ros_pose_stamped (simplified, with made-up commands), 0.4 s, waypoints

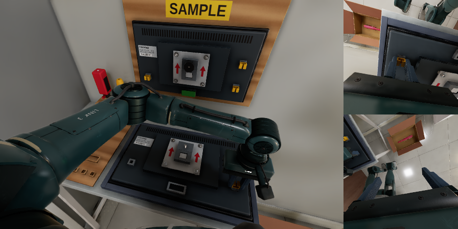R 305 -325 317, 0 0 -100, 0 -100 0, 110. L 392 -47 61, -1 0 -100, -16 99 0, 21. Base. Head 24 41. Camera 106 34 531, 69 31 -66, 41 -91 0
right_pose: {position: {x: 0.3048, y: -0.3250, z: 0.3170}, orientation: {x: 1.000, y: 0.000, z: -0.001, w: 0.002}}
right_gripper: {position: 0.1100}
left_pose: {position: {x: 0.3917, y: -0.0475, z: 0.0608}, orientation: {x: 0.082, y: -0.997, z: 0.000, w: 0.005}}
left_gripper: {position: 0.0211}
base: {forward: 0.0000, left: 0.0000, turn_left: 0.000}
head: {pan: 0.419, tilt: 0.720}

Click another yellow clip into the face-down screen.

right_pose: {position: {x: 0.3051, y: -0.3247, z: 0.3169}, orientation: {x: 1.000, y: 0.000, z: -0.001, w: 0.002}}
left_pose: {position: {x: 0.3919, y: -0.0477, z: 0.0495}, orientation: {x: 0.082, y: -0.997, z: 0.000, w: 0.005}}
left_gripper: {position: 0.0123}
